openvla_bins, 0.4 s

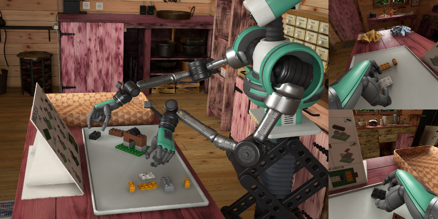R -287 72 1820, -23 93 -28, -94 -14 30, 29, tips 15 16 125, 15 77 126, 7 43 74, -10 40 66, -21 39 59. L -55 189 1507, -53 84 12, -31 -33 89, 27, tips 17 -18 106, 16 -76 108, 7 -43 74, -10 -40 66, -22 -39 59. Base. Camera 711, 4 -95 -32

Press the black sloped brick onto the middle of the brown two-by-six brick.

128 128 128 128 128 128 77 128 128 128 128 128 128 128 128 128 128 128 128 128 128 128 130 139 124 128 117 123 72 128 128 128 128 128 128 128 128 128 128 128 128 128 128 128 128 128 128
